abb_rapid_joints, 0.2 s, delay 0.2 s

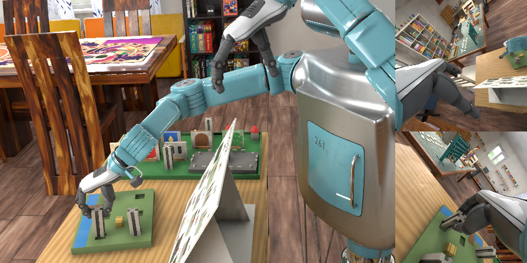R joints 88 27 -84 73 37 -79 73, 681 -231 97, 7 -14 -99, 90 -41 12, 21, tips 15 29 124, 21 65 125, 4 66 125. L joints 132 24 -64 94 88 -115 69, 433 99 475, 0 0 -100, -100 0 0, 96, tips 15 12 123, 21 -106 124, 4 -106 125. Torso joints 279. Base. Camera 859 812 734, -38 -84 -40, -89 44 -8
T_ROB_R: MoveAbsJ [88.2,27.2,-84.0,73.0,37.1,-79.4,73.1], vmax, fine, tool0;
T_ROB_R: g_MoveTo 20.9;
T_ROB_R: Set_thumb [14.6,29.3,124.2];
T_ROB_R: Set_index [21.4,64.6,125.1];
T_ROB_R: Set_middle [4.0,65.7,125.0];
T_ROB_L: MoveAbsJ [131.9,23.8,-63.6,93.9,88.2,-115.2,68.9], vmax, fine, tool0;
T_ROB_L: g_MoveTo 96.0;
T_ROB_L: Set_thumb [15.2,12.0,123.1];
T_ROB_L: Set_index [21.2,-105.7,124.2];
T_ROB_L: Set_middle [4.1,-106.2,125.3];
Set_torso [279.1];
Set_base [0.0,0.0,0.0];

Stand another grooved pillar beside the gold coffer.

T_ROB_R: MoveAbsJ [87.9,27.1,-84.0,72.8,36.9,-79.1,73.2], vmax, fine, tool0;
T_ROB_R: g_MoveTo 5.4;
T_ROB_R: Set_thumb [15.1,36.9,122.3];
T_ROB_R: Set_index [21.2,59.8,123.9];
T_ROB_R: Set_middle [4.0,63.5,124.0];
Set_base [-0.1,-0.2,0.0];
